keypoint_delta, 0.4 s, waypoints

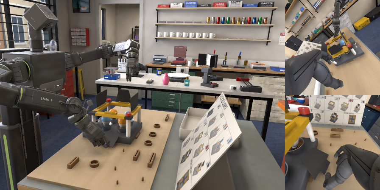R -163 431 834, 13 84 52, 79 23 -57, 33, tips 13 8 92, 13 71 93, 5 36 62, -8 34 55, -18 33 50. L -70 227 1215, 0 100 0, -1 0 100, 60, tips 13 -3 105, 20 -76 106, 5 -75 105, -9 -34 55, -18 -33 49. Base. Camera 476, 1 26 97, 100 -3 0

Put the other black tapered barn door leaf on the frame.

R506529521498504497504504490t500500500i500500500m500500500r500500500l501500499 L500500500500500505500500496t500501500i500500500m500500500l500500499 B500500500
